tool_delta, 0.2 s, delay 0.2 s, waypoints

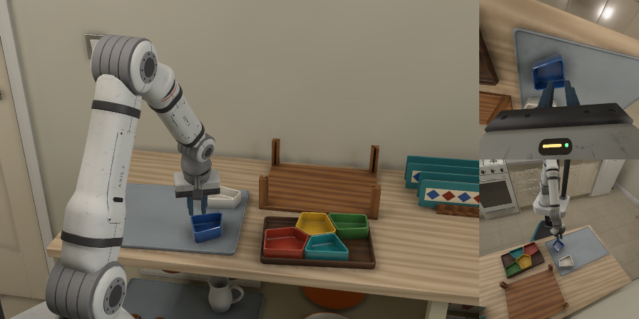R -121 797 1274, -5 96 27, -98 -1 -17, 22. Camera 888, -1 46 89, 100 1 0

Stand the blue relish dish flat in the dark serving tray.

R494512513499500497500
